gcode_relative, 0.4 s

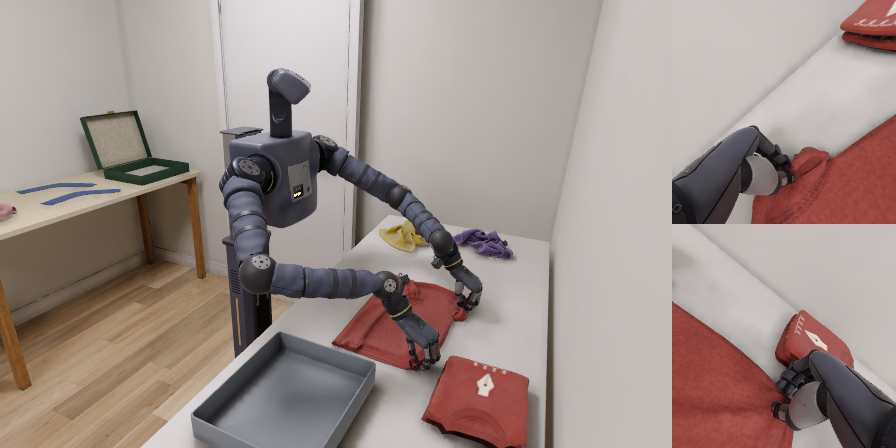R 631 -229 17, 1 0 -100, 100 1 1, 15, tips 15 31 125, 21 63 125, 4 60 125, -12 60 122, -28 63 109. L 672 71 18, -4 0 -100, -100 -1 4, 0, tips 15 -39 126, 20 -54 127, 7 -50 127, -12 -47 122, -28 -49 110. Base. Camera 858 -1148 742, -43 82 -36, 88 47 2

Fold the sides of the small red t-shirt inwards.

T1 G91 G1 X-2.4 Y-0.1 Z0.1 A0.0 B0.0 C0.0 S1.2
T1 M100 (thumb) 0.1 6.2 0.1
T1 M100 (index) 0.0 -6.3 0.1
T1 M100 (middle) 0.0 -6.0 0.2
T1 M100 (ring) 0.0 -7.1 0.3
T1 M100 (little) 0.0 -7.2 0.1
